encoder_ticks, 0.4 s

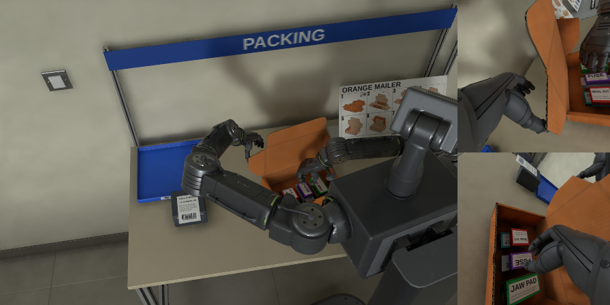R joints 47 33 -76 113 39 -66 28, 418 -9 104, -7 -8 -99, 64 76 -11, 18, tips 13 24 105, 17 55 105, 4 55 106, -10 55 102, -23 57 92. L joints 92 40 -117 81 130 -36 -35, 563 137 179, -17 -12 -98, -57 82 0, 69, tips 13 2 104, 18 -81 105, 3 -80 105, -10 -81 102, -23 -81 89. Torso joints 833. Base. Camera -333 519 1327, 62 -20 -76, -36 -93 -5
2585,2419,1181,3332,2496,1303,2365,18,13,24,105,17,55,105,4,55,106,-10,55,102,-23,57,92,3097,2508,720,2975,3522,1640,1654,69,13,2,104,18,-81,105,3,-80,105,-10,-81,102,-23,-81,89,833,0,0,2048

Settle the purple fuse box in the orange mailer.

2542,2405,1162,3275,2449,1360,2354,18,13,23,105,17,54,105,4,55,105,-10,55,102,-23,58,92,3096,2508,720,2976,3521,1642,1654,69,13,2,105,18,-81,105,3,-80,105,-10,-81,102,-24,-81,89,834,0,0,2048
